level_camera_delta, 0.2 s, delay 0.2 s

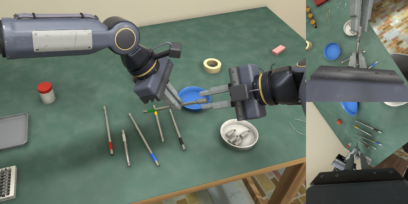R 113 482 493, -78 53 33, 14 67 -73, 19. L 46 518 519, 54 84 -4, -29 15 -95, 7. Camera 655, -1 70 71, 100 2 0

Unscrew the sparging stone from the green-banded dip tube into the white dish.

R500500501410561538500 L500500500500500500493
